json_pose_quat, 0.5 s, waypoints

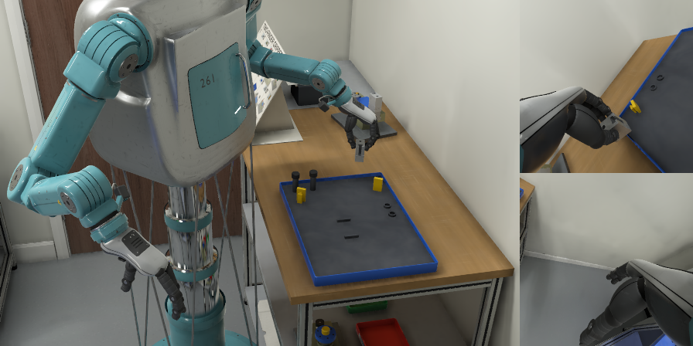R 287 -482 1093, 0 0 -100, 100 0 0, 96, tips 15 -12 123, 21 106 124, 4 106 125. L 306 398 982, 1 -1 -100, -91 -42 0, 19, tips 15 -30 124, 24 -64 126, 6 -65 125. Base. Camera 910 -1150 1888, -44 73 -52, 86 51 -1
{"right": {"position": [0.287, -0.482, 1.093], "rotation": [0.000, -0.707, -0.707, -0.001], "gripper": 0.096, "thumb": [0.015, -0.012, 0.123], "index": [0.021, 0.106, 0.124], "middle": [0.004, 0.106, 0.125]}, "left": {"position": [0.306, 0.398, 0.982], "rotation": [0.002, 0.842, -0.539, 0.004], "gripper": 0.019, "thumb": [0.015, -0.030, 0.124], "index": [0.024, -0.064, 0.126], "middle": [0.006, -0.065, 0.125]}, "base": [0.000, 0.000, 0.000]}

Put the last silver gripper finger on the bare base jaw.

{"right": {"rotation": [0.000, -0.707, -0.707, 0.000]}, "left": {"position": [0.224, 0.573, 1.006], "rotation": [-0.001, 0.911, -0.413, 0.000], "gripper": 0.005, "thumb": [0.017, -0.047, 0.119], "index": [0.023, -0.055, 0.123], "middle": [0.006, -0.058, 0.122]}}
